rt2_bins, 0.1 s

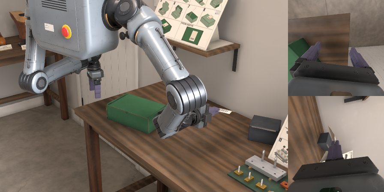R 342 -409 174, 98 -16 -14, 14 2 99, 0. L 295 248 87, 0 0 -100, 47 88 0, 94. Base. Camera -865 -1037 850, 70 58 -42, 64 -77 0

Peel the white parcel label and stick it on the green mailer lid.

0 124 145 129 128 128 127 255 128 128 128 128 128 128 2 128 128 128
